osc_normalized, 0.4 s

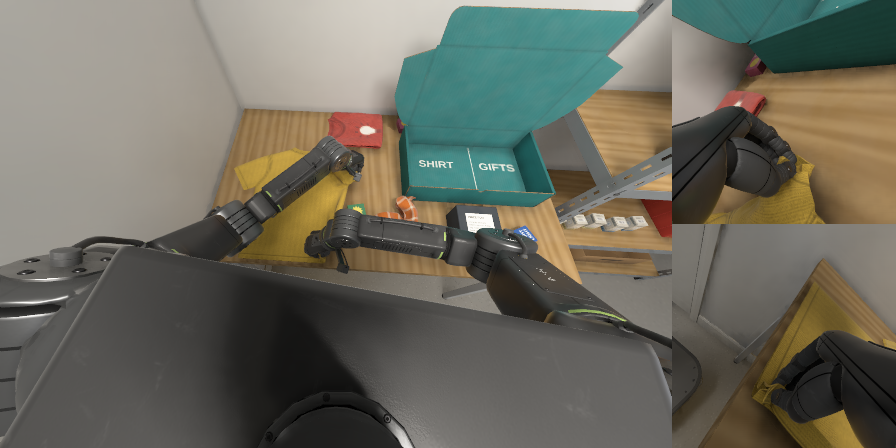R 283 85 831, 1 -17 -99, -6 98 -17, 0, tips 12 37 102, 16 48 106, 3 47 105, -10 41 103, -23 43 92. L 575 31 842, -2 -4 -100, -90 43 0, 0, tips 13 -40 101, 18 -49 105, 4 -48 104, -10 -45 102, -23 -47 92. Base. Camera 112 11 1466, 40 7 -91, 18 -98 0

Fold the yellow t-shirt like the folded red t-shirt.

[-0.003, 0.052, 0.020, -0.109, -0.003, 0.000, 1.00, 0.000, 0.000, 0.000, 0.000, 0.000, 0.000, 0.000, 0.000, 0.000, 0.000, 0.000, 0.000, 0.000, 0.000, 0.000, -0.015, 0.172, 0.048, -0.156, 0.062, 0.000, 1.00, 0.000, 0.000, 0.000, 0.000, 0.000, 0.000, 0.000, 0.000, 0.000, 0.000, 0.000, 0.000, 0.000, 0.000, 0.000, 0.000, 0.000, 0.000]
